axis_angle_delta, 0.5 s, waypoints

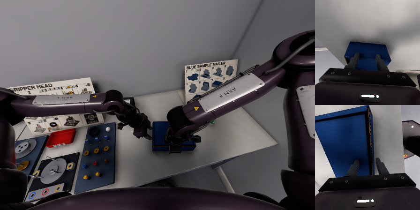R 339 -72 78, 19 1 -98, -98 -1 -19, 51. L 396 41 83, 1 -43 -90, 100 2 0, 50. Base. Head 0 49. Camera 131 1 624, 66 0 -75, 0 -100 0

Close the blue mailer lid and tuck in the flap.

right position: 0.1 0.0 2.4; rotation: -0.05 1.00 0.02 2.9; gripper: 5.0
left position: -0.1 0.1 -0.6; rotation: 1.00 0.01 -0.05 0.8; gripper: 5.0
base: 0.0 0.0 0.0
head: -0.1 -0.1
